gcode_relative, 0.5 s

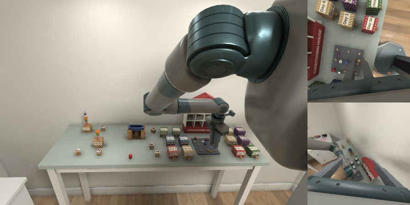R 542 -34 598, 23 72 -65, 91 -40 -13, 128. L 489 42 64, 6 -11 -99, -87 -50 0, 22. Base. Camera -265 318 662, 90 11 -43, 13 -99 4

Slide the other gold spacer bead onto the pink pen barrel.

T2 G91 G1 X0.0 Y0.6 Z-4.4
